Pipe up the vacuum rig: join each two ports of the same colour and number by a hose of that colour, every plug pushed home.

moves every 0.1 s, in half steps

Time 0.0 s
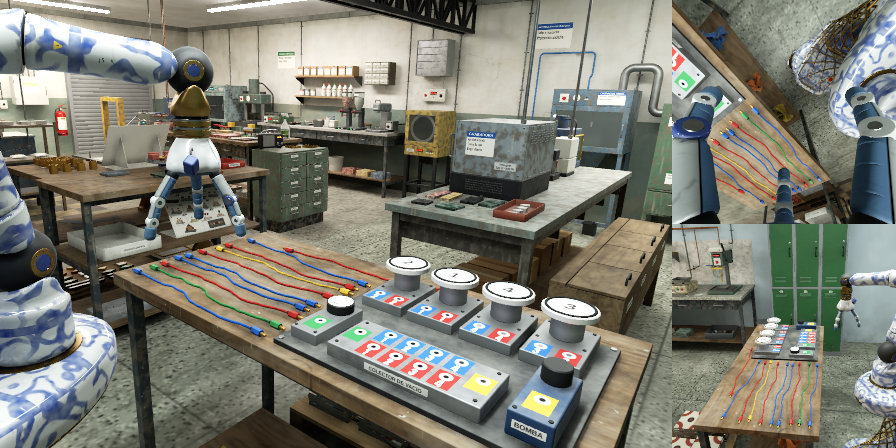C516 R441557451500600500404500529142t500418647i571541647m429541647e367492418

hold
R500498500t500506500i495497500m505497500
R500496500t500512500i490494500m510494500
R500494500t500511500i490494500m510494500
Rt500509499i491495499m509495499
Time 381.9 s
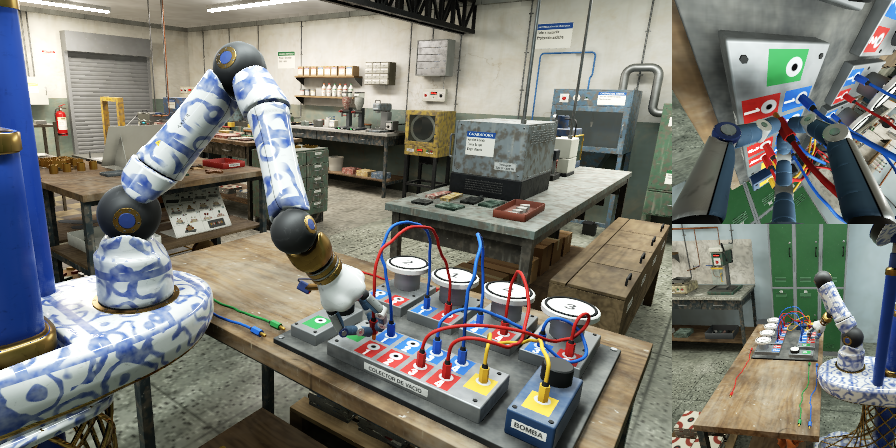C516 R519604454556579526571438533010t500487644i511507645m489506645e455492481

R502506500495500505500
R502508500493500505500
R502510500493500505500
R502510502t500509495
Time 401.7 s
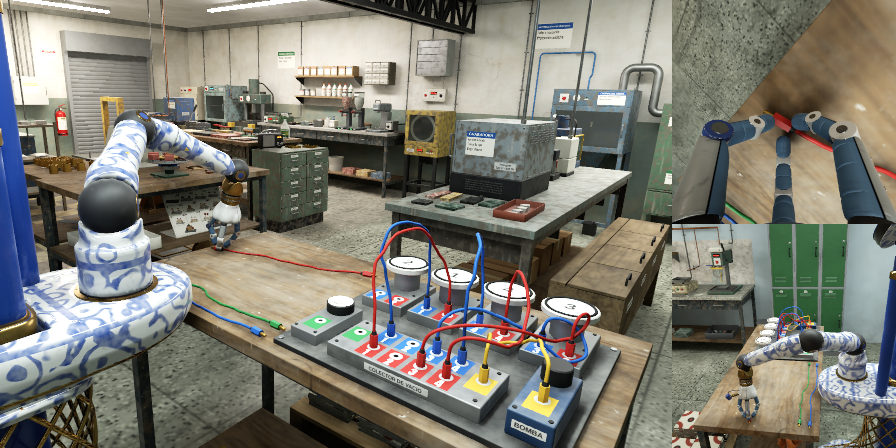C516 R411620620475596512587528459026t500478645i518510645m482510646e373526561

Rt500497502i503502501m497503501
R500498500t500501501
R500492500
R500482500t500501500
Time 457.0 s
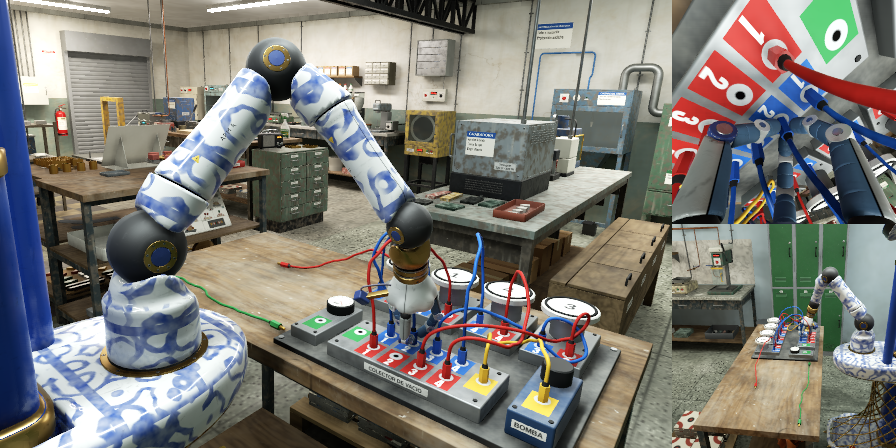C516 R538609457514594532537465586014t500487641i512509645m487510645e475492452

R497468481503500507500t500502500i498499499
R495468471504498515500
R494474463505496521500t500497503i505502501m496502501
R499480457506496523500t500493504i507503502m494502502
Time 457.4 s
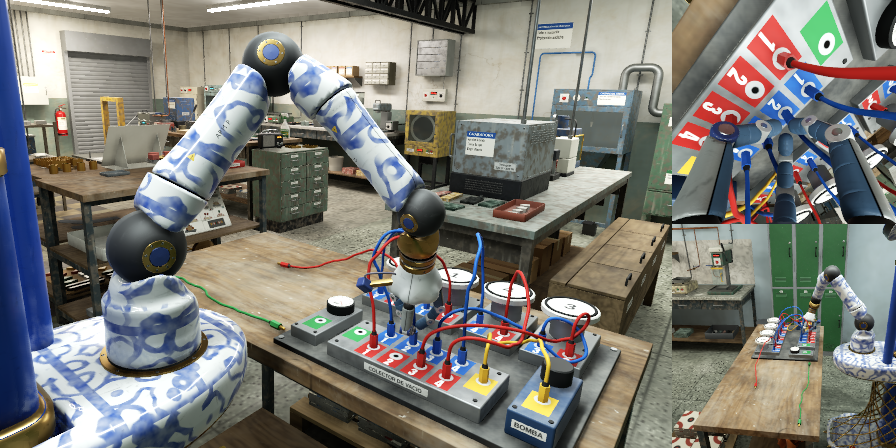C516 R537603452505594535539466586011t500488642i511509644m488509644e475491449

R502488462505496517500t500492504i507502502m493502502
R503496472502498511500t500494503
R500498486t500496502i503501501
hold
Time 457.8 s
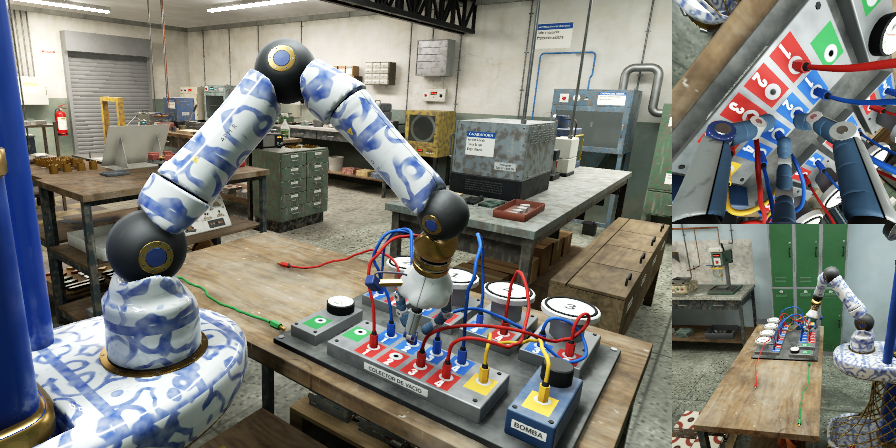C516 R537601446496593537541468585026t500479646i518511646m482511646e479493447

R500500500m499500500
Rt500499500
hold
hold
R500486500t500502499i497498499m502499499
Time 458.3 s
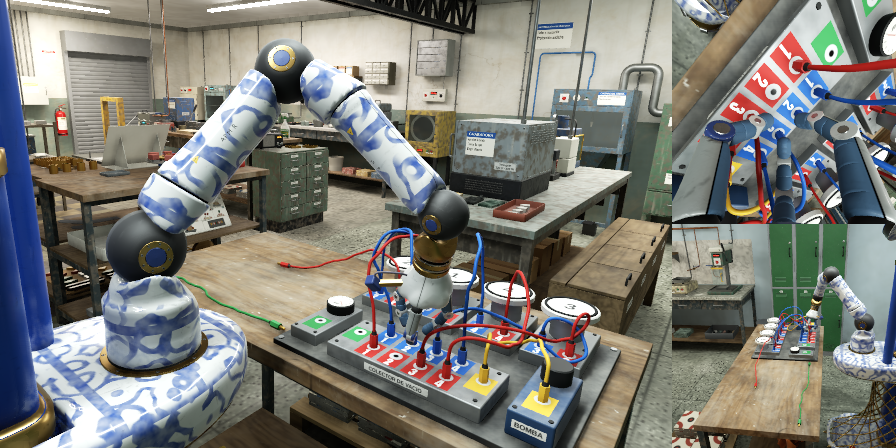C516 R537601445496593537541468585028t500478646i519511647m481511646e479493447

R502468500t500508497i490494496m509495496
R502440500t500502499i497498498m503498499
R502414500t500507497i491494495m509495496e461470492
R500392502498504502500t500497502i505502502m496502502e449466492
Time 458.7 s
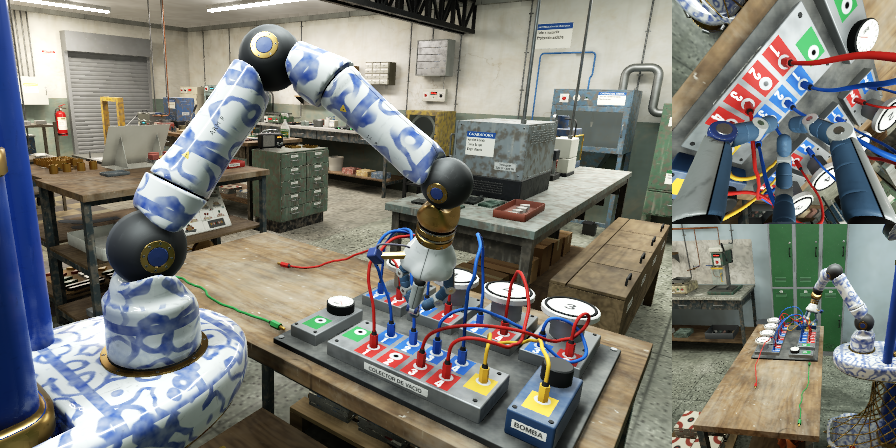C516 R537587446496593536541468585012t500484644i511506643m488507643e474489445

R501376506496510501500i505503503m495503503e443464489
R495372515495518505500e437466486
R487380530495522507500t500498501e439470488
R468406558492526511500
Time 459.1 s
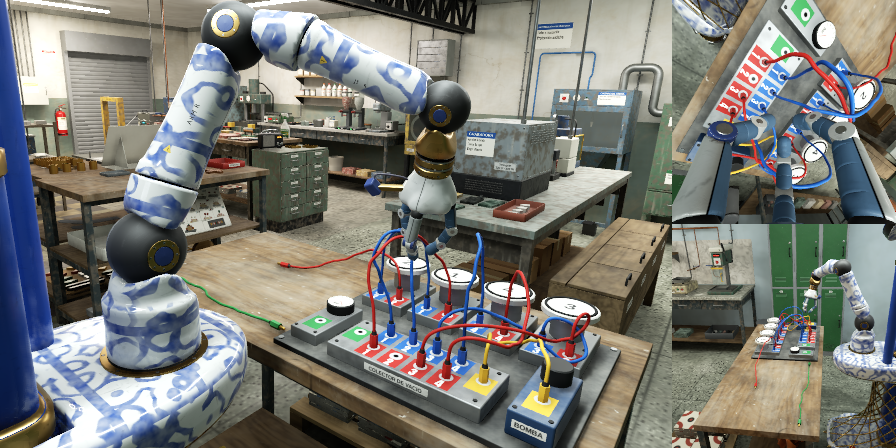C516 R536561450498594533554473580024t500480646i517510646m482510647e461482442

R450436585492528513500
R437474599490530514500
R435504603490530514500
R436524603489532516500
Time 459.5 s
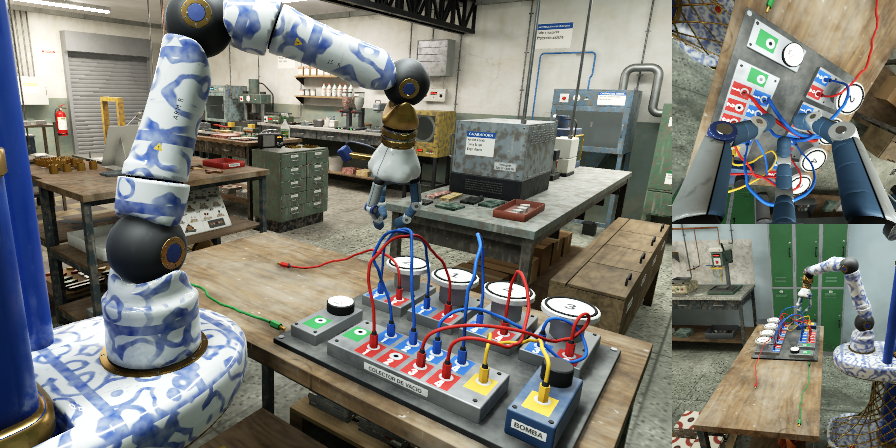C516 R523557470496596526572485568025t500480647i517510647m482510647e448478442

R437532601489534516500
R439538599489534518500e484510546
R441542598489534518500
R445546598487536516500
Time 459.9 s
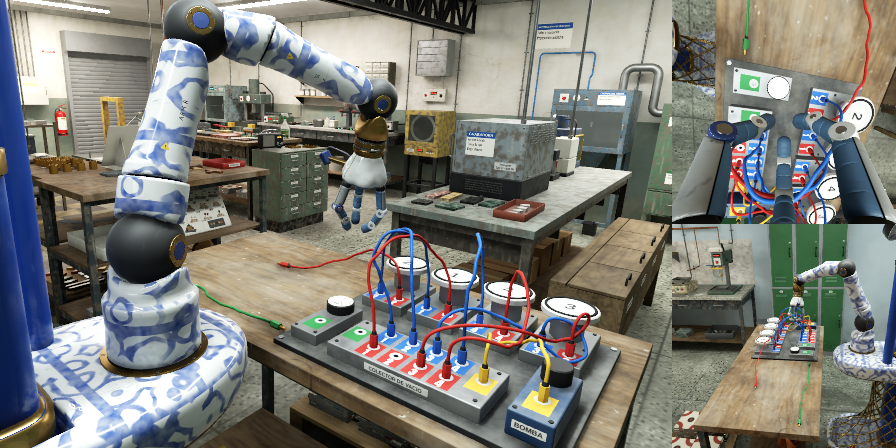C516 R510566491489598519588500548025t500480647i517510647m482510647e445479450

R446546596487536516500
R446546595487536516500
R448548597488536514500
R449550599488538512500e486544575
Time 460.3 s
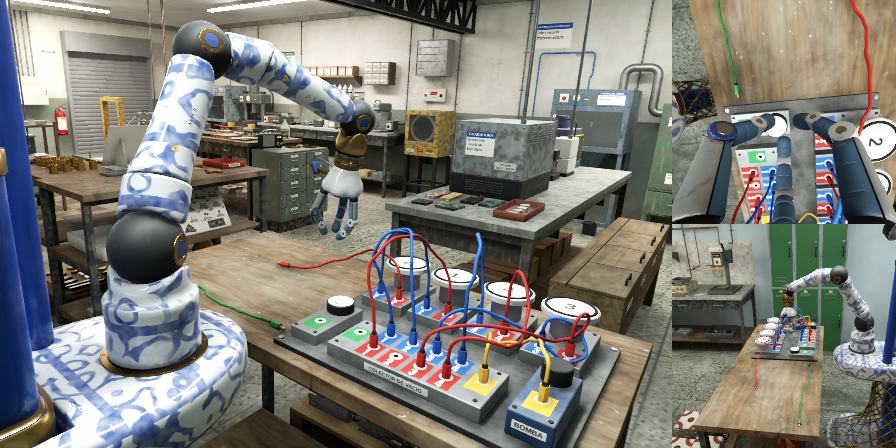C516 R499576512483598513596514522025t500480647i517510647m482510647e443486465

R450548597488538512500e484548574
R452548597490536511500e484550570
R451550599490536509500
R453552602491536507500
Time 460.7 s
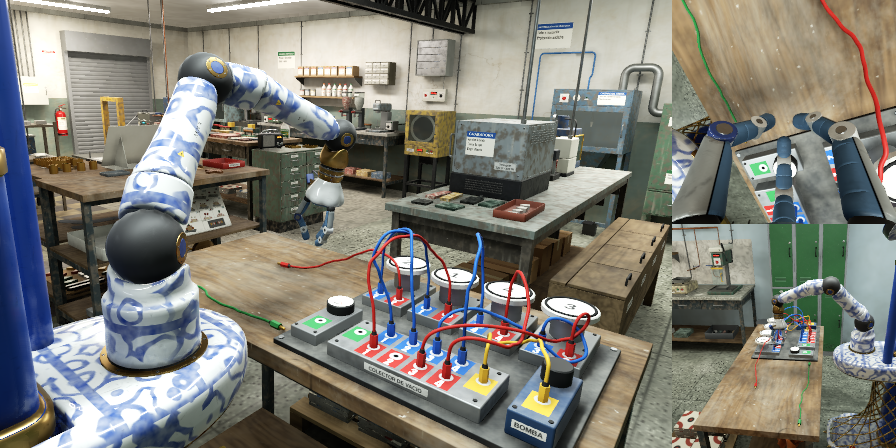C516 R488586533479597509598521495025t500480647i517510647m482510647e439497480

R455552602493536507500
R457552604495536505500
R458552607497534504500
R460552609497532504500
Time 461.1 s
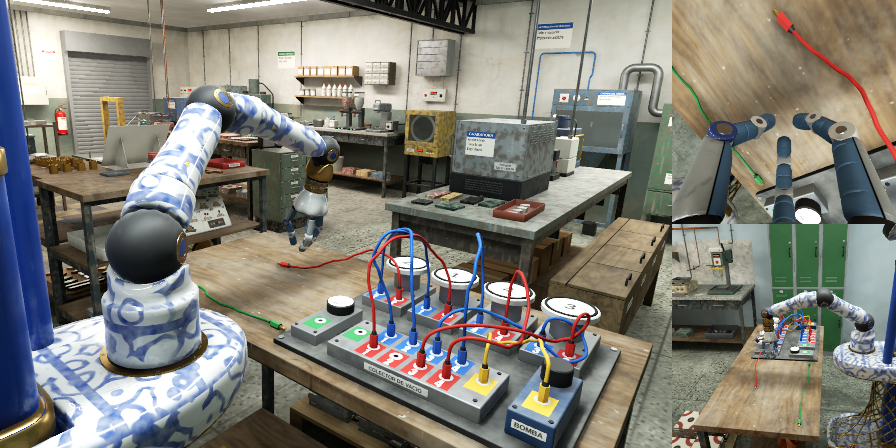C516 R479598555478597509592524470025t500480647i517510647m482510647e438511492

R464552610499530504500
R466554608501526504500
R471552605503522505500
R479546590503516505500
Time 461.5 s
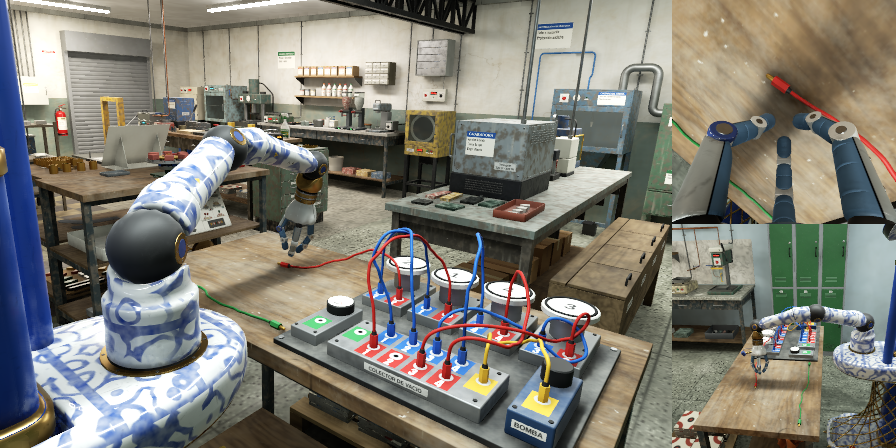C516 R471609577477597512585526454025t500480647i517510647m482510647e442530501

R488540571504510503500
R495530546
R500522526
R502510512
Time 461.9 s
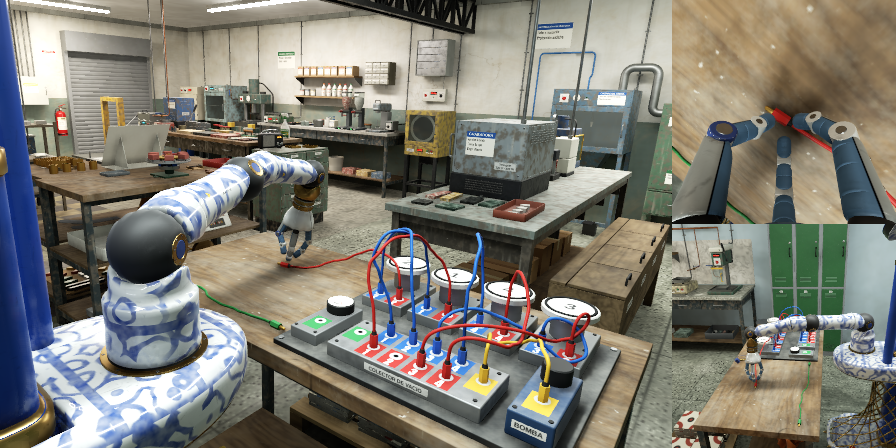C516 R470615586477596513583527451025t500480647i517510647m482510647e450546504

hold
hold
hold
hold
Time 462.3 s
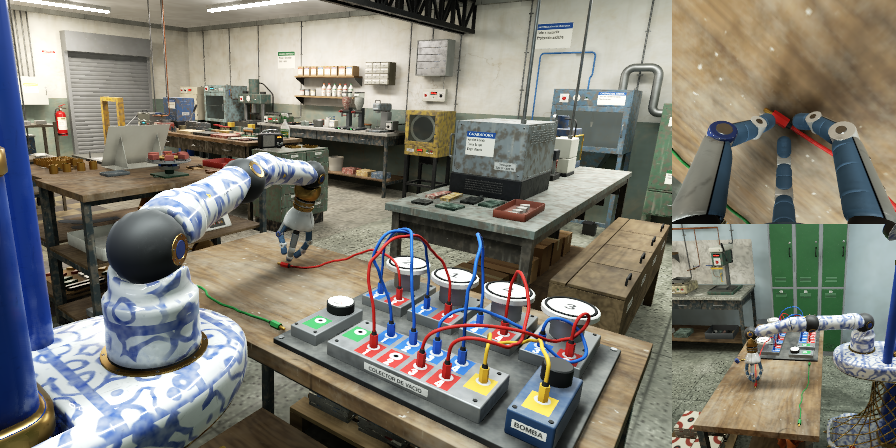C516 R470615586476596514583527452025t500480647i517510647m482510647e451547504

R499502496500502500500
R495506493500506500500
R491508492500512500500
R493510491500516500500
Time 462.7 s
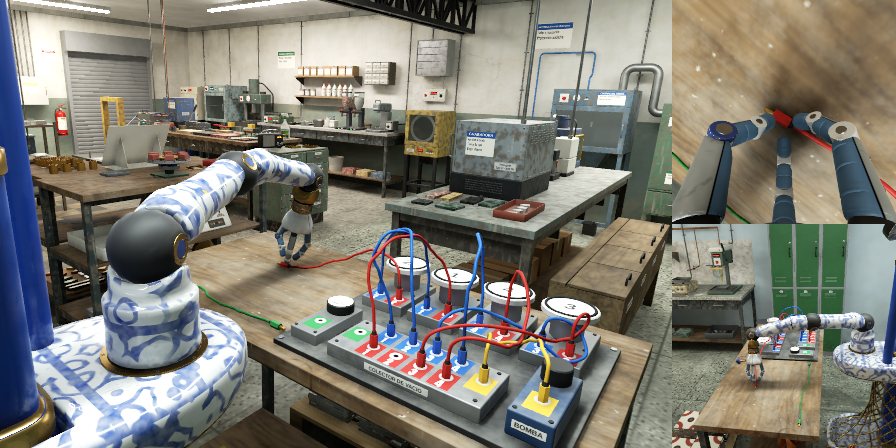C516 R469617585477596515580528447025t500480647i517510647m482510647e447543504

R495512491500516500500e467482503
R495516493500512500500
R496516497
R500514500
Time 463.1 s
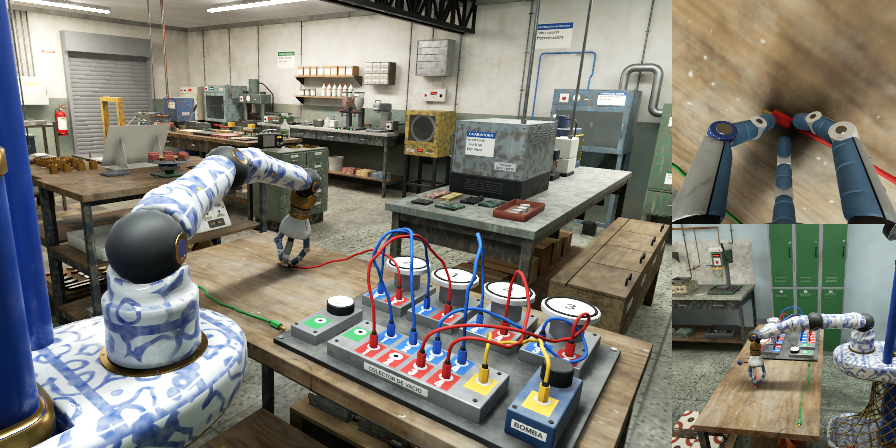C516 R468620584478596517576528441025t500480647i517510647m482510647e442541504

R502510500
R500506500
R496502501
R491502503
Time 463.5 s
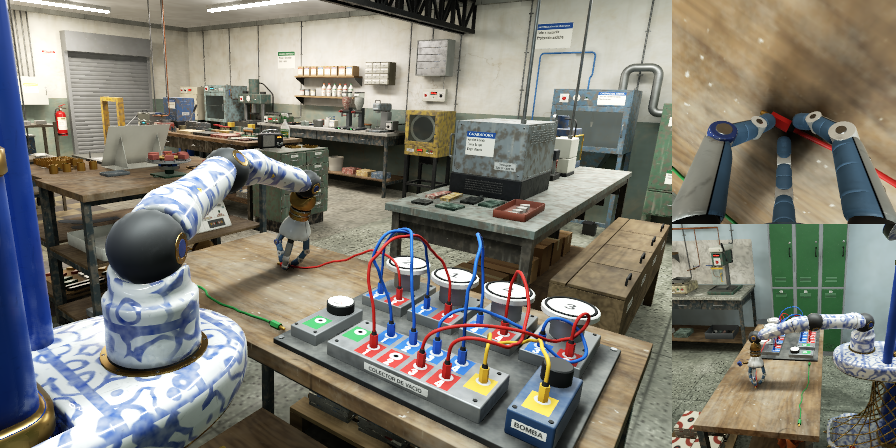C516 R468621584478596517576528441025t500480646i517510647m482510647e442542505

R493502503
hold
Rt500499500
hold
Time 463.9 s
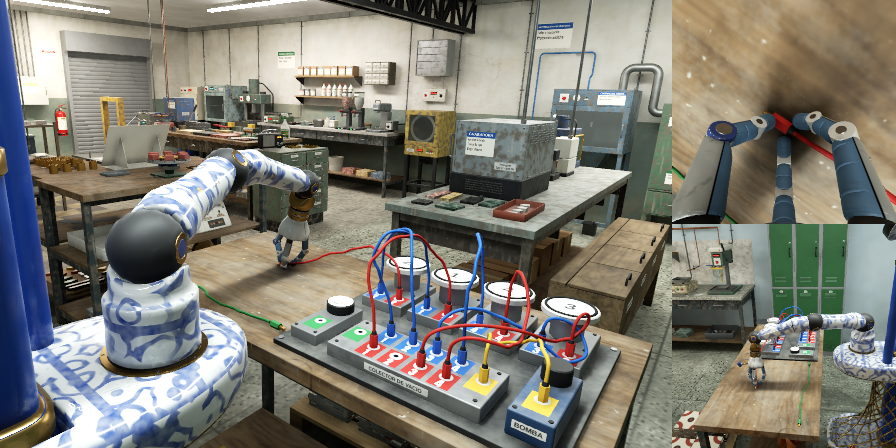C516 R467621584478596517576528441025t500480646i517510647m482510647e442542505

Rm501499500
R498502502502500502500i496497500m505497500
R496502501505500505500
R495502503507500507500i496497500m505497500
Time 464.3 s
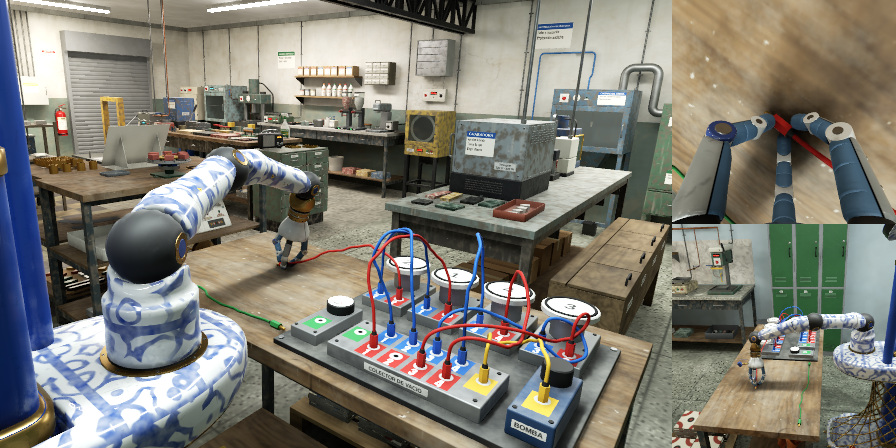C516 R466621585476595519575531442020t500480646i515508647m486508647e442542505

R495502503507502509500i499500500m505497500
R495502503507502509500i498499499m502499499
R493502503507500509500t500504498i493496496m506497496
Rt500508497i488493494m510494494
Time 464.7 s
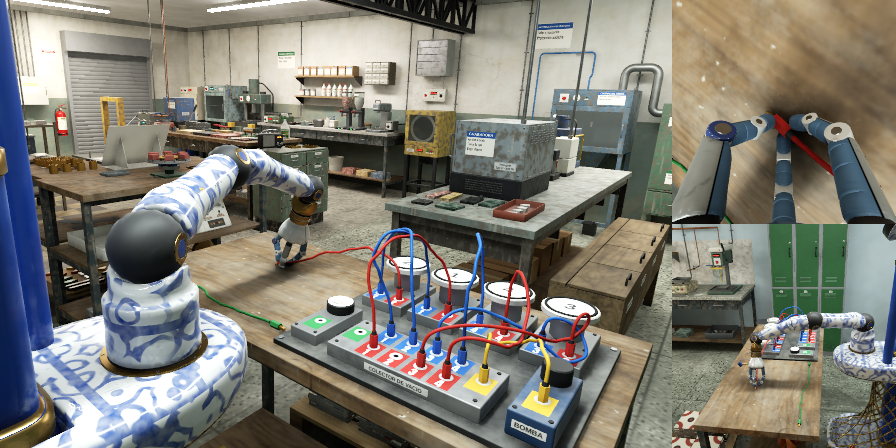C516 R465622586470592524573538443016t500480646i514507646m488507646e443540504

R498500502502500502500i490495495m509495495
Rt500506498
Ri492496496
hold
Rt500507497i489495495m511494494
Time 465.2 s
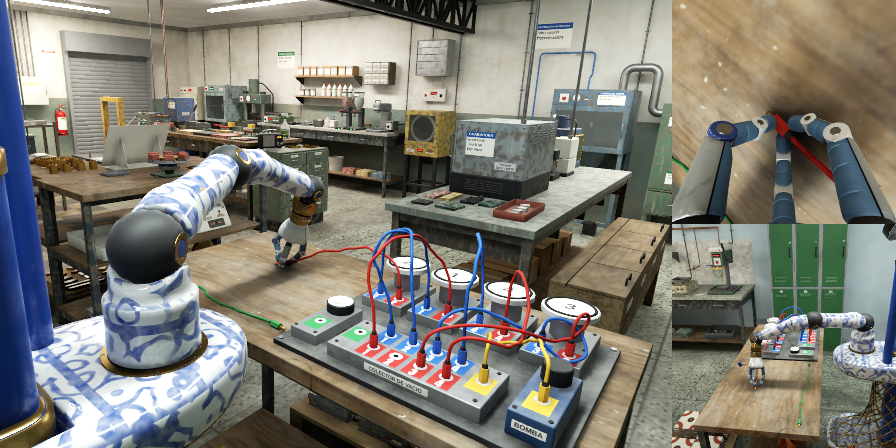C516 R465622586469592524573539443015t500482645i513506646m488506646e444540504

R500496500t500508496i489494494m512494493
R500490500
R500484498
R500478498t500506498i488495494m512495493
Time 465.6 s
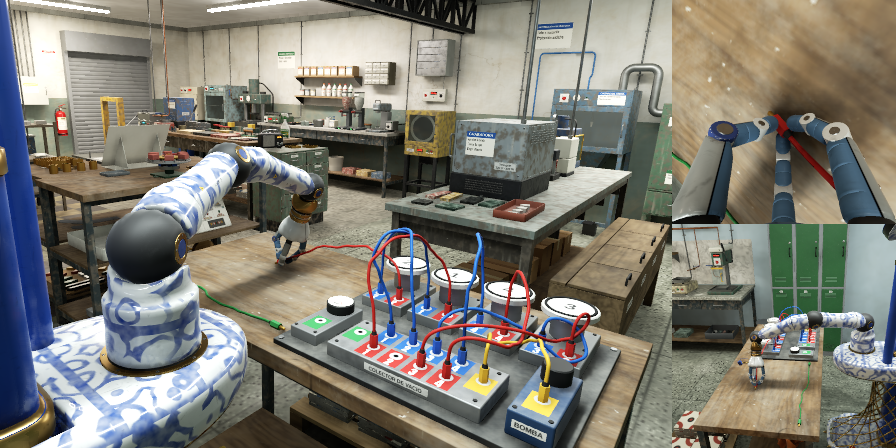C516 R465619586469592524573539443012t500484644i512505645m489505646e443539504

R500474500t500505498i488496494
R500478500
hold
hold
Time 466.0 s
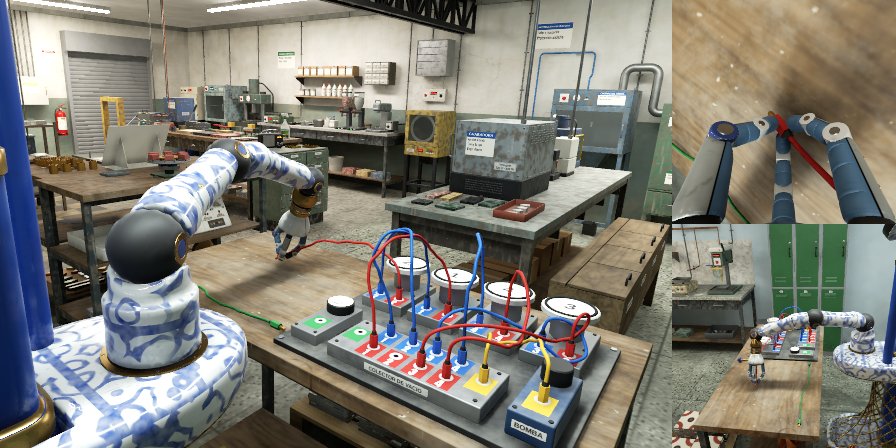C516 R465616586469592524573539443012t500484644i512505645m489505645e443537503

hold
R502490498t500510495i483493490m518492489
R503478494t500511495i481493489m519492488
R506460487
R508440477m519491488
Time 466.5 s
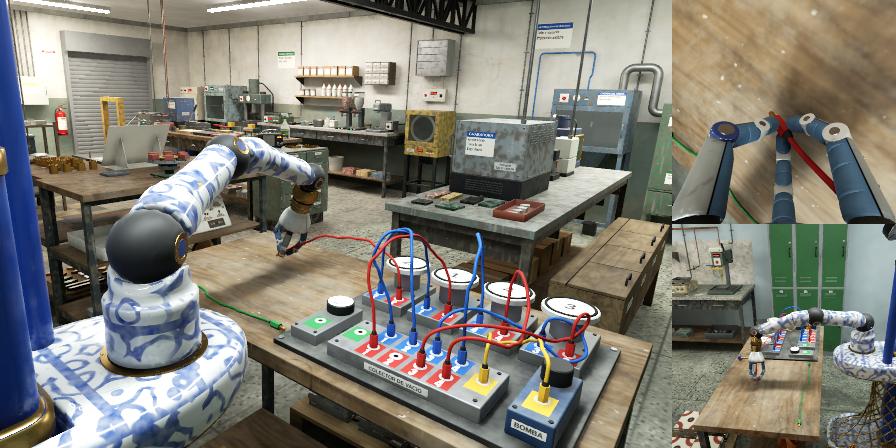C516 R466612584469592524573539443011t500485644i512506645m489506645e443534502

R510420461
R513408447t500511495i480492488m521491487
R515402432t500513493i477490485m524489484e478414460
R517402420t500515492i475489483m526488482e475414453
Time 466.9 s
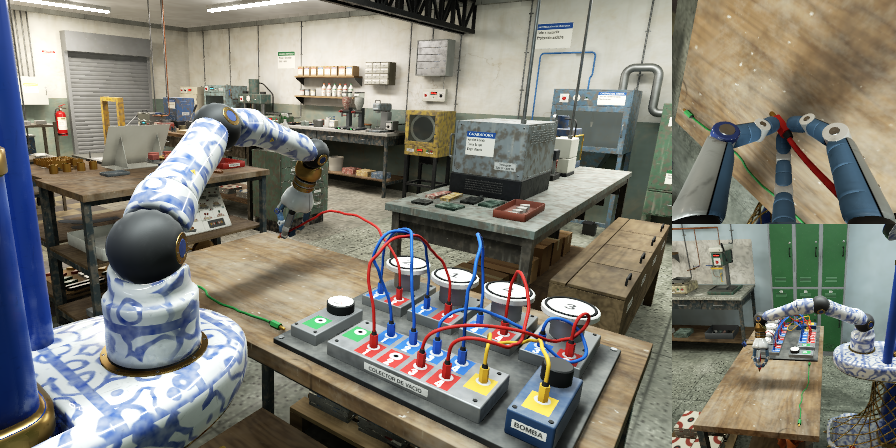C516 R468594574470592525572539443010t500486644i512505645m489506645e439517496

R517406412t500516491i474488481m527487480
R518412406i474489482
R519420398t500515491
R519426394498498500500
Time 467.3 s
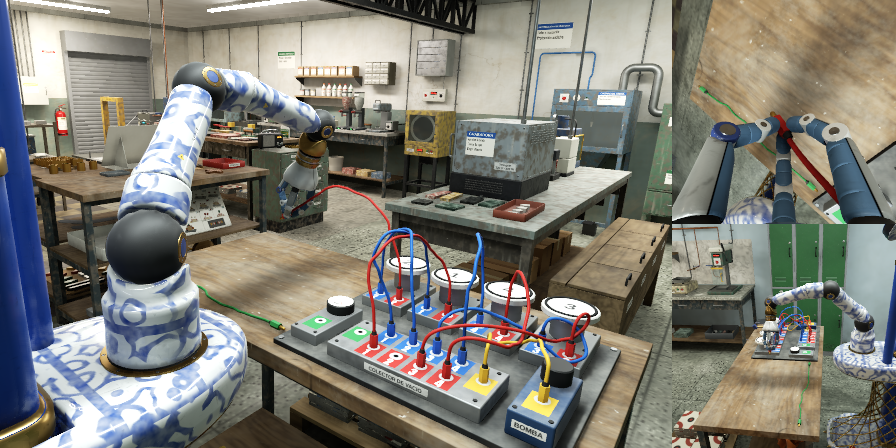C516 R472575554469592525572540443010t500486644i511505645m489506645e435499483

R522434390
R522440388496494499500
R522448390494482501500e504460440
R523456394494468501500e511474457
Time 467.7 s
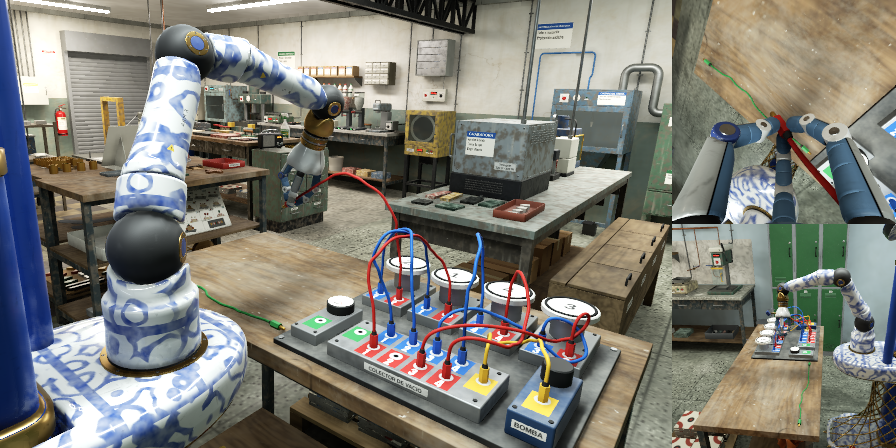C516 R476563531468592523575539447009t500486644i511505645m489506645e435486467

R524464403495456505500i473490482m527488480
R523470411498450510500
R521478418502448514500
R521482424504448515500
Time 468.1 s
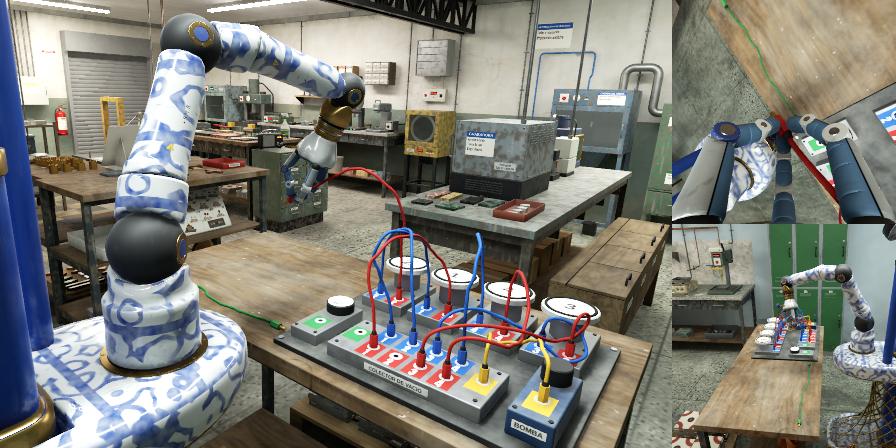C516 R480556512457590510586544475009t500487643i511506645m490506645e440484462

R520486428508448513500
R522490431512448514500
R522494431516450515500
R521496433520452513500
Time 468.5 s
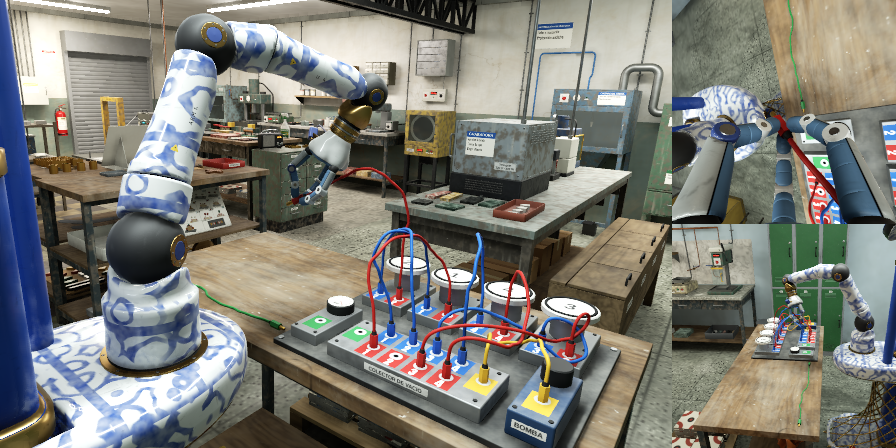C516 R484554497447585500584553511009t500487643i511506645m490506645e446484460

R522496431525452510500
R522498429529454507500
R524500429532456503500
R524504429534460502500t500514492i472491481m528488479
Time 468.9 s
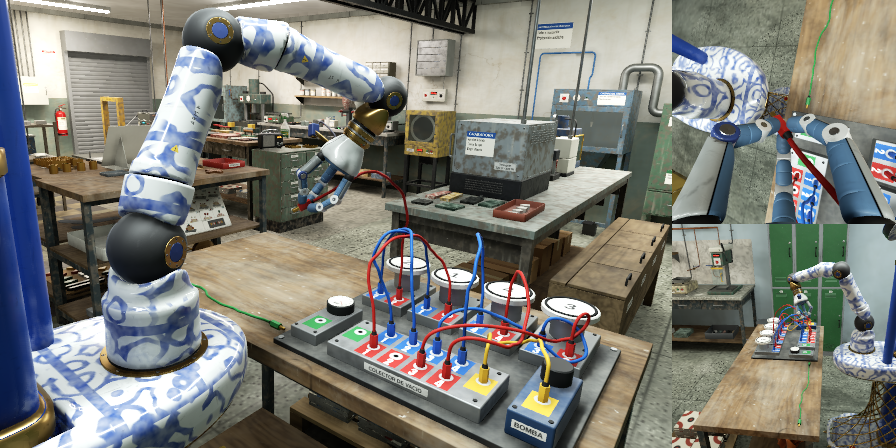C516 R488553482443582499571550548009t500487643i511506645m490506645e450482454

R526508429537464498500
R528510426540466492500
R528514426541468486500
R528518426541472482500
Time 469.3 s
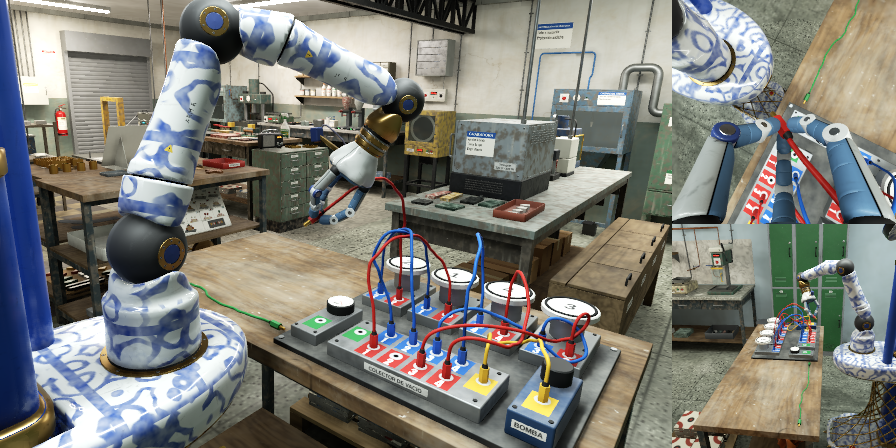C516 R494556466446583509558529576009t500487643i511506645m489506645e452479444

R532522430540476476500
R535526433541480472500
R535532437538482468500
R536538439536482465500t500513493m529488479
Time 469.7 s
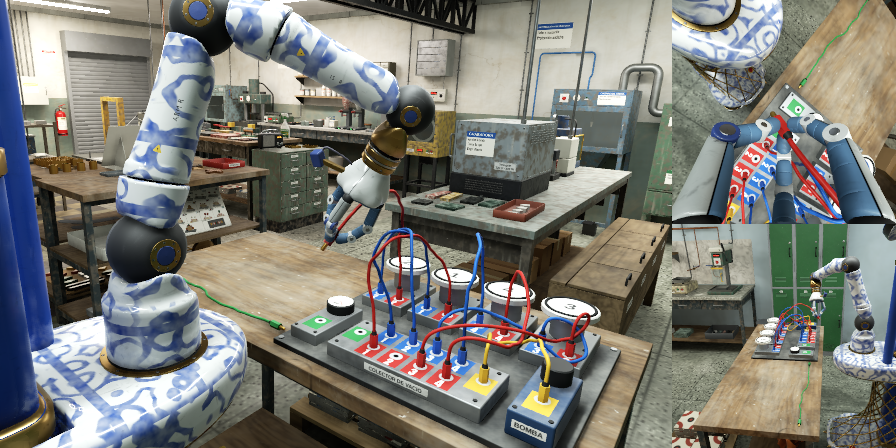C516 R501562453459587527547494588009t500487643i511506645m489506645e451477435

R539542446533482461500
R542548452531484460500
R545556461529484458500e526508500
R548564467527482458500
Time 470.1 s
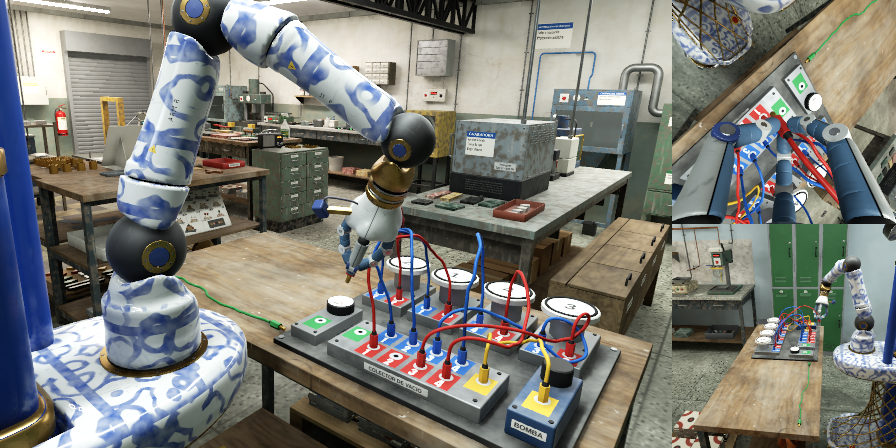C516 R510572443479587545530462588009t500487643i511506645m490506645e455478433

R552572480523480457500
R555580489521478461500
R554584505517476468500
R554584517516476476500
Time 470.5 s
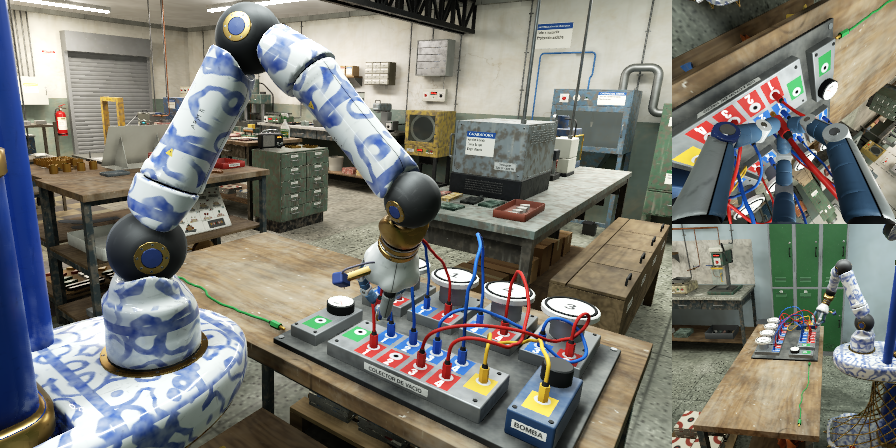C516 R522588440493583556503444583009t500487643i511506645m490506645e470485435

R544576526512482486500
R532562526507488493500
R519542521503494496500
R508526515
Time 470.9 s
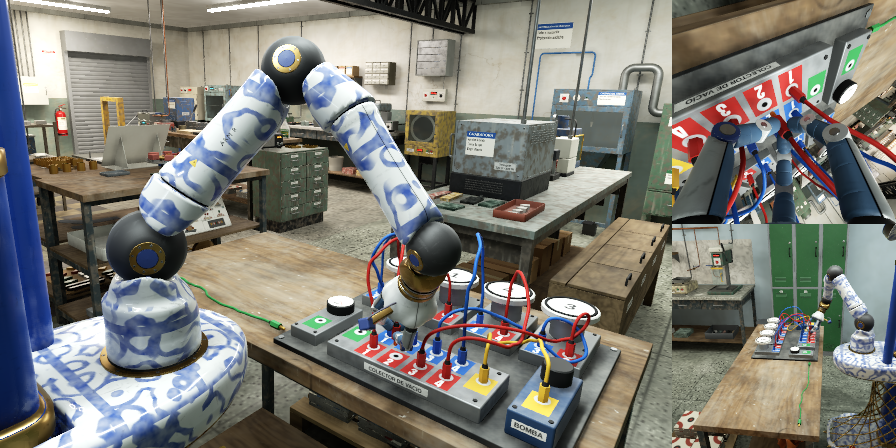C516 R529602445493579560491439579009t500487643i511506645m490506645e484494436

R503512509t500510495i474493483m527490481
Rt500505498i478496488m522493486
Rm523492485
hold
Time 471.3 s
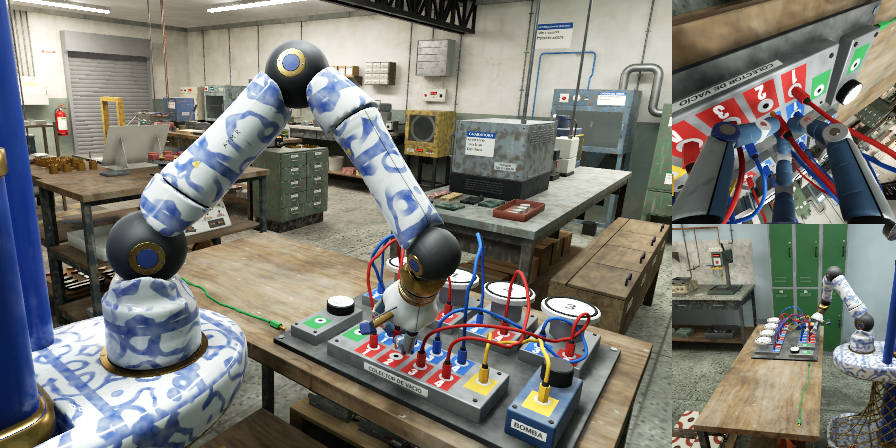C516 R529603446493580560491439579010t500486644i511506645m489506645e485495437

Rt500506497
R500502500498500502500m524492485
R500504498493500503500
R500508498491500503500
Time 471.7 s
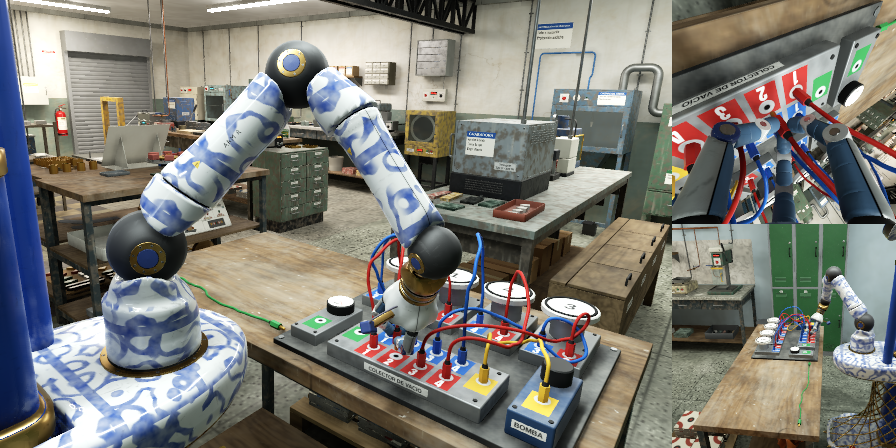C516 R529604446492581558492442581010t500486644i511507645m489506645e485495437

R500510500491500503500
R502514500493500503500
R500514500
R500512500
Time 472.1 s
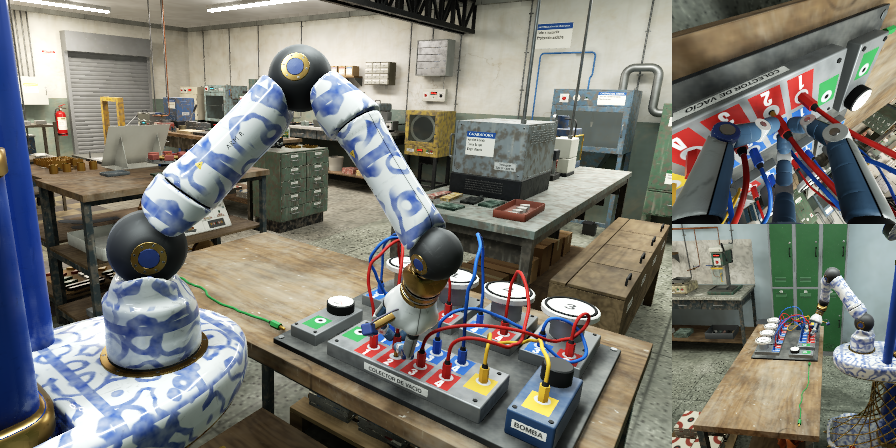C516 R529607446491583555492445583010t500486644i511507645m489506645e485496439

R500508500m524492484
R500506500
hold
Rt500507496i475494485m527490481
Rt500510495i473492483m529488479
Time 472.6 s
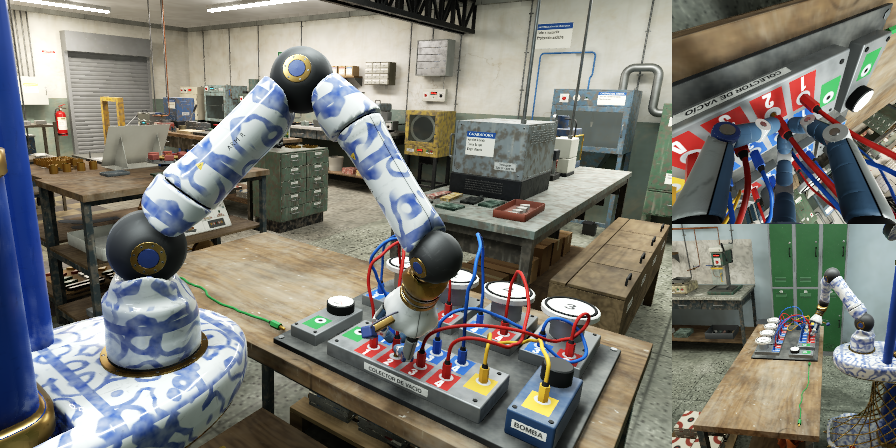C516 R530608446491583555492444583010t500487644i511507645m490507645e486497439

Rt500512494i471490480m531487476
R500504500t500521487i462484467m539481462
R500510500t500523485i460483463m541480458
R500514500i460482462m541480457e509510508
R500516500
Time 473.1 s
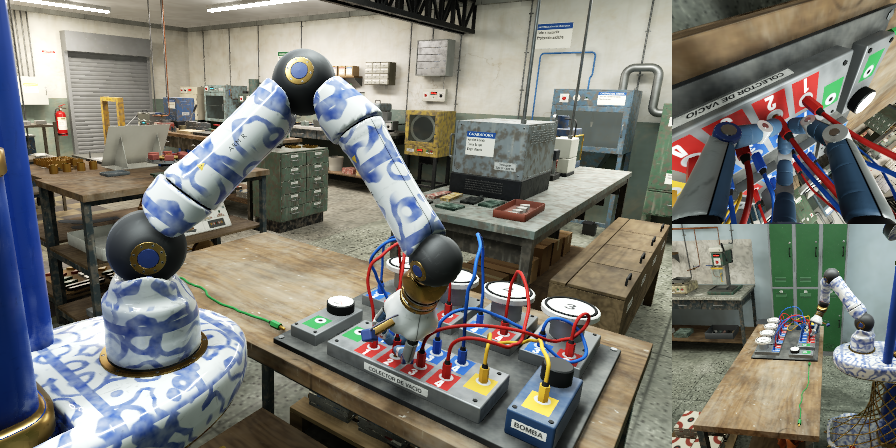C516 R530609446491583555492444583008t500489642i510507645m490507645e487498439

R500516502m541479456
R498518502m540479458
R500522502t500520487i460481461m539480460
R500524502t500523483i464477463m537476462
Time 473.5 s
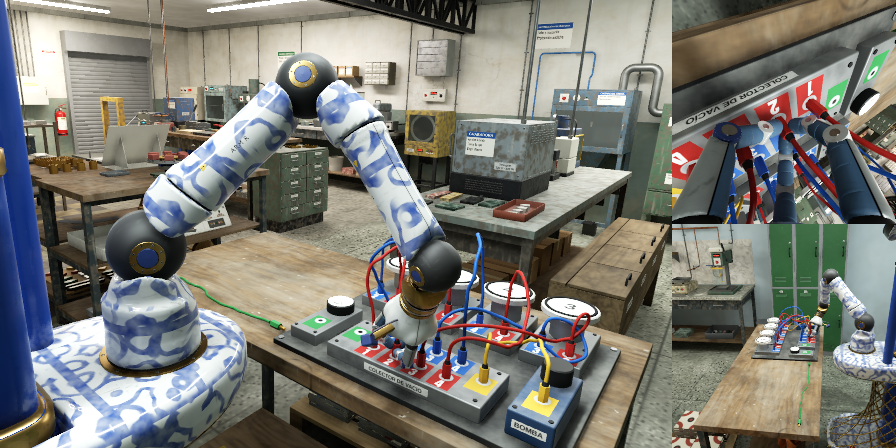C516 R530611445491583555492444583008t500490642i510508645m490509645e488499440

R500520502
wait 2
R500516502t500521485i465478466m536477465
R500508500t500511494i480488487m520487487
R501500496t500499500i499500500m501500500
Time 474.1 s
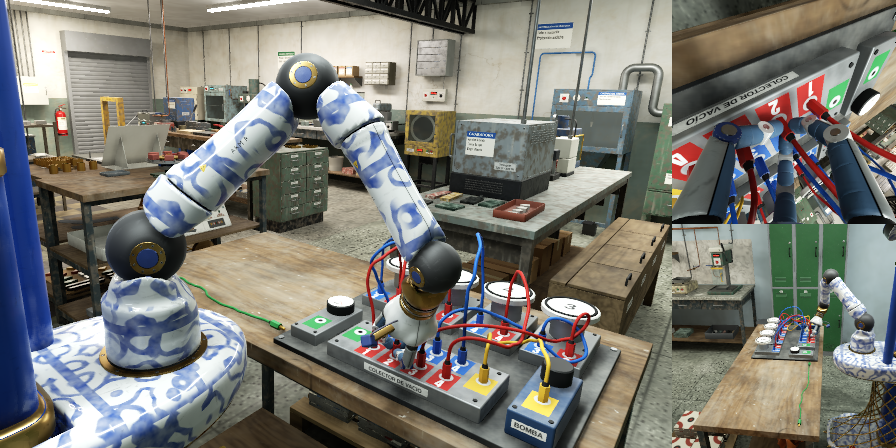C516 R530611445491583555492444583009t500490641i511508645m490509645e488499440

R501496496i500501500m499500500
R500492498t500498500i500500499m499500500
R500488498498500500500t500498500i500500499m500500499
R501484496494500499500t500498500i500500499m500500499
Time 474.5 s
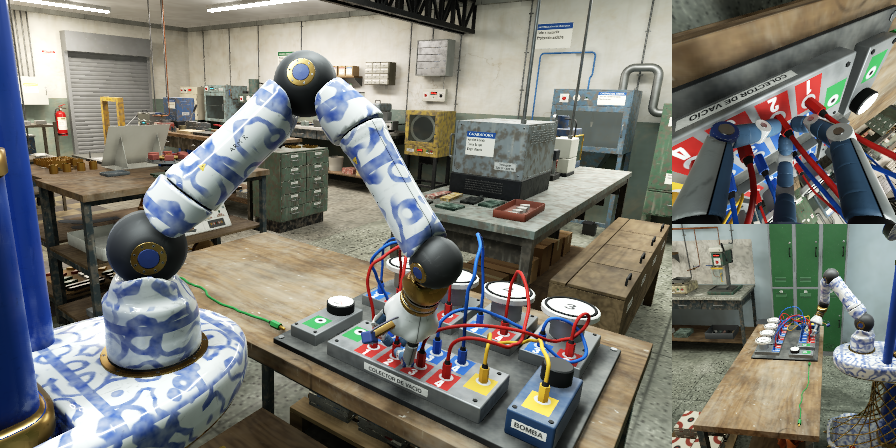C516 R530609445491584554492445583014t500488641i514510645m487510646e487498439

R501480494486500498500m500501499
R499478492478500496500i501500499m499501499
R500474488470500495500t500491503i509504501m490505501
R501470480463498494500t500489504i510504501m490504501
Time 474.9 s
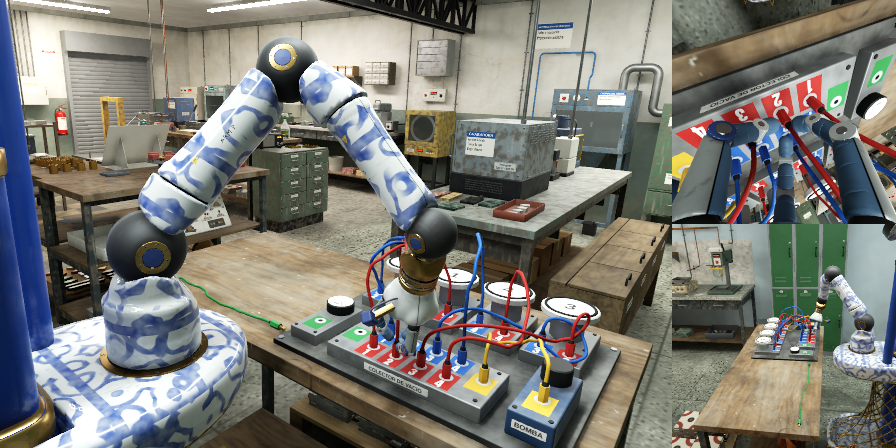C516 R530604442494592539491461592023t500483643i517511645m483512646e480493443

R504462466455498493500t500489504i508504502m491503501e443474539
R503454454453498492500t500493502i505502501e441476537
R494444436461500494500t500496501e445474515
R477444427472498495500t500497501e448468494
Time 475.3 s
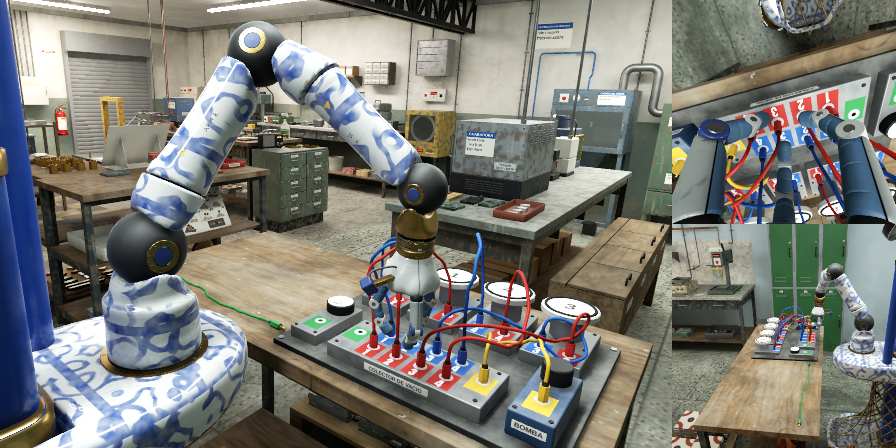C516 R529594430498599511489489599038t500473646i524514646m477514646e469487448

R435462451482492501500m499500500e434462481
R396486491489486508500e419460477
R380502525489480516500e424468481
R385508546486474522500t500503500i498499500m502499500e438480494
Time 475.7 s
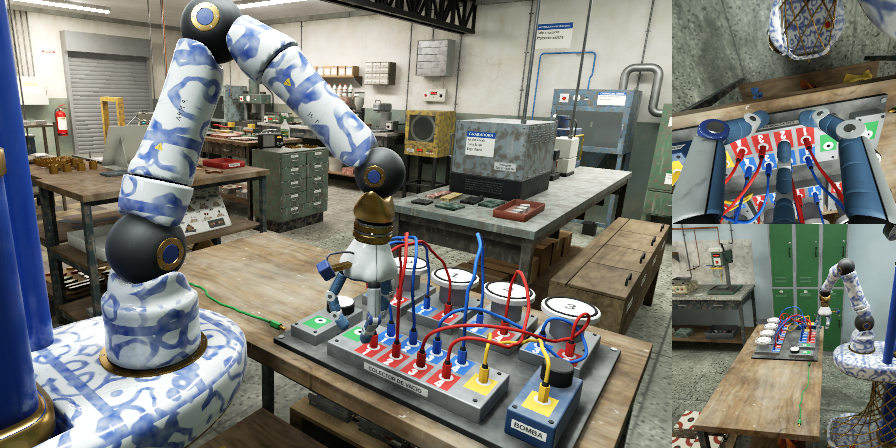C516 R509592429492600501478497598040t500472647i524514646m476514646e453479444

R400512565486470526500t500505500i496498500m504498500
R408514580488468524500t500505500
R418516592491466517500t500501500i499499500m501499500
R427518601496464510500t500507497i491494496m509494496
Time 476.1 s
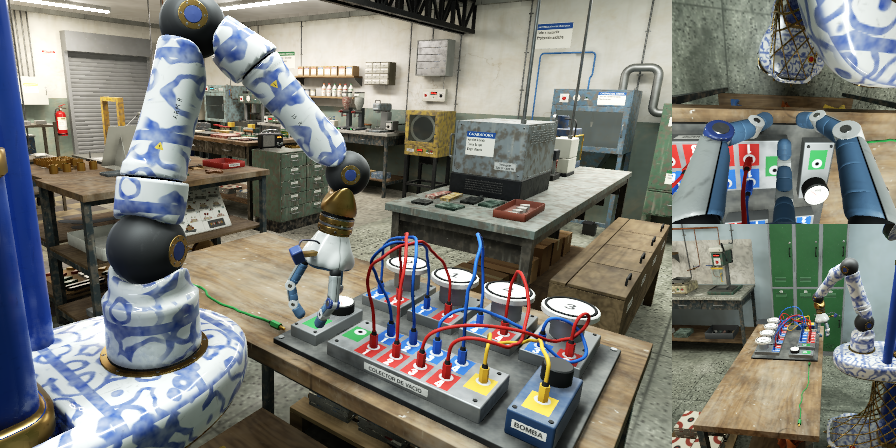C516 R491595446480597489456501590032t500477647i521512646m479512646e445478445

R434520607500466498500t500501500i498499500m501499500
R442524608504466488500t500505499i494496498m506496498e462498510
R444528606507468481500t500510496i488493494m512493494e460500512
R448532609508470475500t500498501i502501502m498501502e458502520
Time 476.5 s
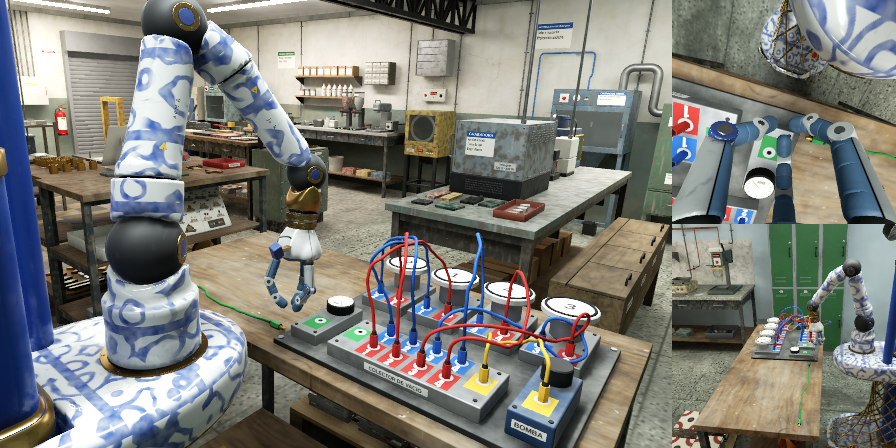C516 R479600469493599488436505577010t500486644i511506642m489506642e437478448

R448540605508474475500i506504503e459510538
R450548597508476479500e458520558
R457556576506482487500
R469556552503490494500
